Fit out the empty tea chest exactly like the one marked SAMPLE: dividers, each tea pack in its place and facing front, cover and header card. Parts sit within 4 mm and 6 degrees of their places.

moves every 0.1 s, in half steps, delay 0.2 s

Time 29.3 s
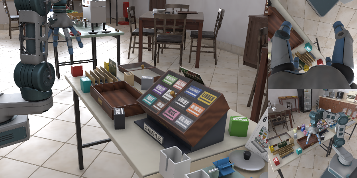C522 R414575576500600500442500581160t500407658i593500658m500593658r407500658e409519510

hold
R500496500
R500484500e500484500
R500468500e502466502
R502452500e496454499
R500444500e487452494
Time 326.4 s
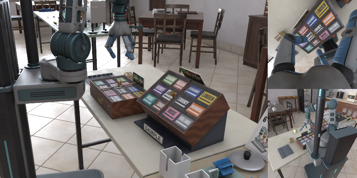C522 R482584579500600501410501456049t500466657i624500638m500534657r375500637e446493521

hold
hold
hold
hold
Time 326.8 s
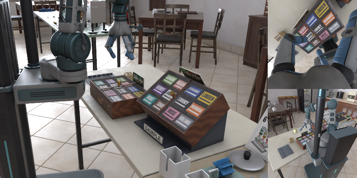C522 R482584579500600501410500456049t500466657i624500638m500534657r375500637e446493521

hold
hold
hold
hold
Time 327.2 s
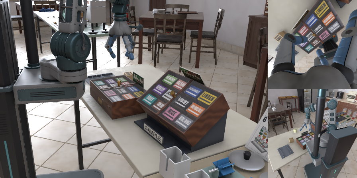C522 R482584579500600501410500456049t500466657i624500638m500534657r375500637e446493521

done
